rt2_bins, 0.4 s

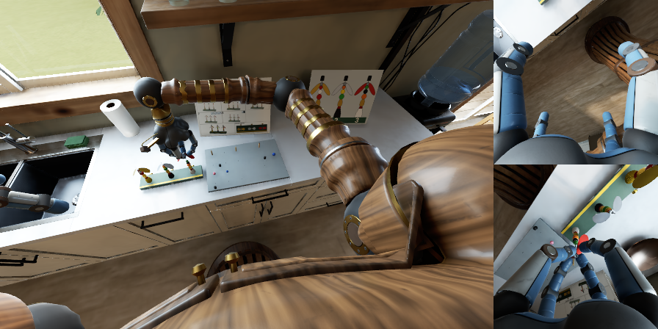R 588 111 181, 0 0 -100, 100 -8 0, 6, tips 0 -12 179, 23 0 179, 0 14 180, -23 0 179. L 265 360 484, 0 0 -100, 15 -99 0, 195, tips 0 110 179, 110 0 179, 0 -110 179, -110 0 179. Base. Camera 102 -18 749, 52 -17 -84, -30 -95 0

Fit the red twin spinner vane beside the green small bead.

0 128 128 123 128 128 128 255 128 128 128 128 128 128 128 128 128 128 128 128 128 128 128 128 128 128 0 128 128 128 128 128 128 128 128 128 128 128 128 128 128 128
